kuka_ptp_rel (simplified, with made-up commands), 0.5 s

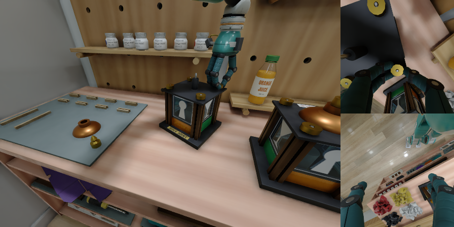R joints 109 108 -72 133 121 -97 -39, 270 -327 386, 0 0 -100, 0 100 0, 126, tips 0 -75 146, 12 74 147, -12 74 147. L joints 85 50 -73 67 -90 85 19, 579 236 181, 0 -1 -100, 96 -29 1, 17, tips 0 20 145, 12 -15 146, -12 -14 146. Torso joints 481. Base. Head 45 32. Camera 172 63 318, 60 60 -53, 71 -71 0

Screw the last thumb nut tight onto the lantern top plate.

L: PTP_REL {A1 -0.05, A2 -0.25, A3 0.19, A4 -0.45, A5 -0.07, A6 0.24, A7 -56.18}
L: GRIP(1.2)
L: SET_thumb({thumb_x 0.0, thumb_y -4.0, thumb_z -1.6})
L: SET_index({index_x 0.0, index_y 2.7, index_z -0.6})
L: SET_middle({middle_x 0.0, middle_y 3.6, middle_z -1.9})
